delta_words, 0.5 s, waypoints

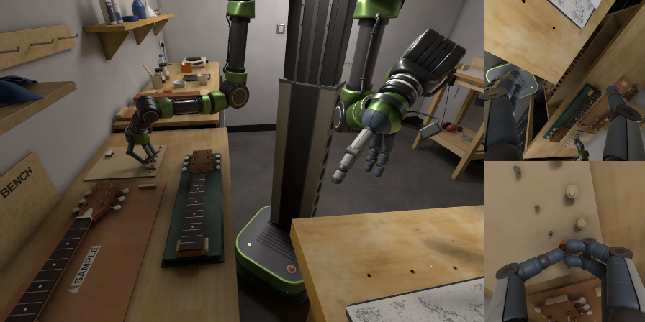R -408 534 795, 0 100 -8, 98 -2 -21, 0, tips 0 -9 129, 12 10 132, -12 6 130. L 226 283 378, -24 96 -17, -78 -29 -56, 126, tips 0 75 145, 12 -74 147, -12 -74 147. Base. Camera 557, -1 56 83, 100 2 0

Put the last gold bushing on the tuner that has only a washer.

R right 63 up 69 near 5 ccw 8 open 1t500503498i500497498m500500500 L right 0 B500500500
